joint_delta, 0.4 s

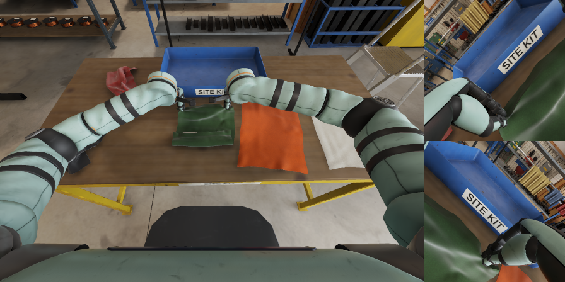R joints 68 37 -68 95 63 -88 102, 545 -59 86, 0 5 -100, 100 1 0, 0, tips 12 35 106, 18 40 105, 4 42 107. L joints 53 39 -50 100 59 -95 91, 540 117 80, 1 -3 -100, -100 -1 -1, 0, tips 12 -31 104, 18 -40 105, 4 -40 104. Torso joints 303. Base. Head 0 55. Camera 100 0 556, 52 0 -86, 0 -100 0

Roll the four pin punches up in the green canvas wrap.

R499531504604516425579501t505536482i496480488m500487492 L482527508597517430569500t504471485i498518490m500508495 B500500500
